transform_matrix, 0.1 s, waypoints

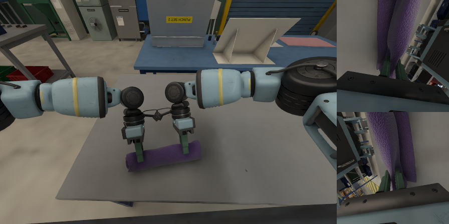R 395 -74 55, -64 -10 -76, 76 12 -64, 14. L 376 85 53, -62 -8 -78, -77 -11 63, 14. Base. Head -3 48. Camera 204 -4 476, 67 -3 -74, -5 -100 0
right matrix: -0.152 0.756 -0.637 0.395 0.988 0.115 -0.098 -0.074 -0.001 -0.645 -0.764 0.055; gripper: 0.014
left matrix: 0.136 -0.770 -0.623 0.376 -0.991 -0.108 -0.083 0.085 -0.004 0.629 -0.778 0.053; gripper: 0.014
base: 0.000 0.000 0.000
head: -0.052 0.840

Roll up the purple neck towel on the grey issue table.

right matrix: -0.150 0.656 -0.740 0.401 0.989 0.098 -0.113 -0.073 -0.002 -0.748 -0.663 0.050; gripper: 0.007
left matrix: 0.135 -0.671 -0.729 0.381 -0.991 -0.097 -0.095 0.085 -0.007 0.735 -0.678 0.048; gripper: 0.009
base: 0.001 0.000 0.000
head: -0.062 0.840
